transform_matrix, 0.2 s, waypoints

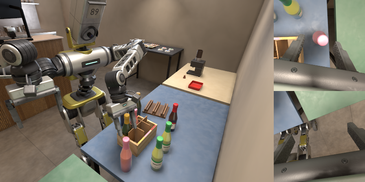R 360 -350 341, 0 0 -100, 0 -100 0, 110. L 527 -117 234, 38 -5 -92, -14 -99 0, 60. Base. Camera 847 -430 663, -58 65 -49, 73 68 4
right matrix: 1.000 0.000 0.001 0.360 0.000 -1.000 -0.001 -0.350 0.001 0.001 -1.000 0.341; gripper: 0.110
left matrix: 0.916 -0.139 0.377 0.527 -0.128 -0.990 -0.053 -0.117 0.381 0.000 -0.925 0.234; gripper: 0.060
base: 0.000 0.000 0.000

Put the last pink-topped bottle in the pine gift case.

right matrix: 1.000 0.000 0.001 0.359 0.000 -1.000 0.000 -0.351 0.001 0.000 -1.000 0.341
left matrix: 0.902 -0.156 0.402 0.541 -0.141 -0.988 -0.067 -0.129 0.408 0.003 -0.913 0.222
